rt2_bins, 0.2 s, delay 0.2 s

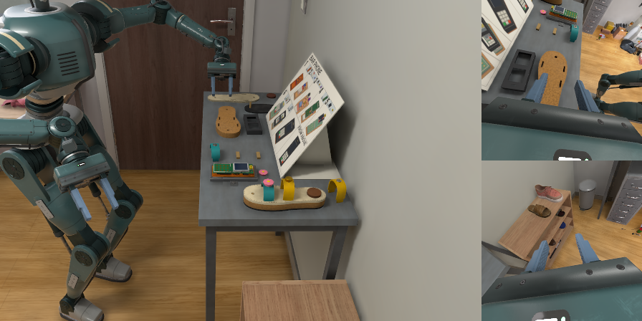R 447 -455 144, 68 -46 -57, -57 -82 -1, 53. L 487 325 111, 25 -75 -61, -95 -32 0, 53. Base. Camera 908 -1060 749, -20 81 -55, 96 26 5

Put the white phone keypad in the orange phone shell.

0 128 128 128 128 128 128 133 129 127 127 127 127 120 132 128 128 128
